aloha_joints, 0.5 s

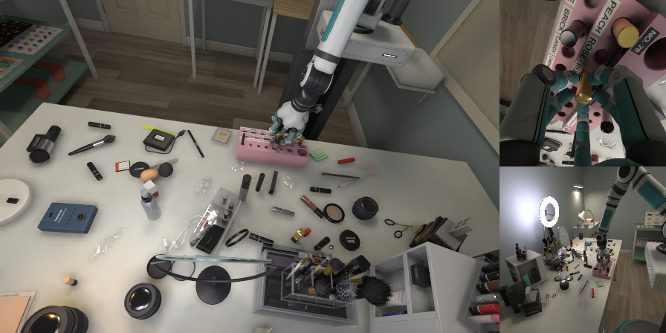R joints 26 39 119 -22 24 21, 432 -227 84, -9 -13 -99, 89 -45 -2, 30, tips 0 -22 147, 21 -7 147, 14 19 147, -13 19 146, -21 -6 146. Torso joints 720. Base. Camera 1022 -392 661, -60 8 -80, -5 99 14
[0.459, 0.689, 2.078, -0.389, 0.425, 0.362, 0.19, 0.000, -0.022, 0.147, 0.021, -0.007, 0.147, 0.014, 0.019, 0.147, -0.013, 0.019, 0.146, -0.021, -0.006, 0.146, 0.720, 0.000, 0.000, 0.000]

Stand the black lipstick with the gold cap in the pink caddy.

[0.443, 0.625, 2.089, -0.354, 0.474, 0.337, 0.18, 0.000, -0.023, 0.147, 0.021, -0.007, 0.146, 0.013, 0.018, 0.146, -0.014, 0.018, 0.146, -0.022, -0.007, 0.146, 0.720, 0.000, 0.000, 0.000]
